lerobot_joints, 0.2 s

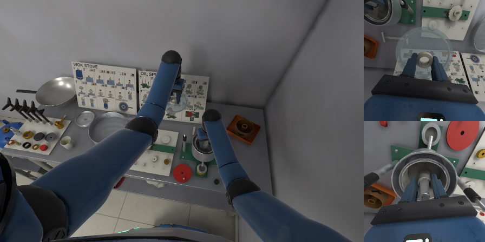R joints -21 27 64 0 -91 0, 561 -31 136, 0 0 -100, -36 93 0, 37. L joints -6 48 57 0 -104 0, 686 156 300, 0 0 -100, 10 100 0, 38. Torso joints 835. Base. Camera 103 13 951, 58 10 -81, 17 -98 0
{"right_j1.pos": -21.0, "right_j2.pos": 26.6, "right_j3.pos": 64.3, "right_j4.pos": -0.1, "right_j5.pos": -90.7, "right_j6.pos": 0.2, "right_grip.pos": 40, "left_j1.pos": -5.6, "left_j2.pos": 47.5, "left_j3.pos": 56.9, "left_j4.pos": 0.0, "left_j5.pos": -104.4, "left_j6.pos": 0.0, "left_grip.pos": 41, "t1.pos": 834.6, "forward.pos": 0.0, "left.pos": 0.0, "turn_left.pos": 0.0}

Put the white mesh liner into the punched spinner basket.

{"right_j1.pos": -21.0, "right_j2.pos": 26.6, "right_j3.pos": 64.4, "right_j4.pos": -0.1, "right_j5.pos": -90.7, "right_j6.pos": 0.2, "right_grip.pos": 49, "left_j1.pos": -5.6, "left_j2.pos": 47.5, "left_j3.pos": 57.0, "left_j4.pos": 0.0, "left_j5.pos": -104.5, "left_j6.pos": 0.0, "left_grip.pos": 0, "t1.pos": 834.6, "forward.pos": 0.1, "left.pos": 0.0, "turn_left.pos": 0.0}
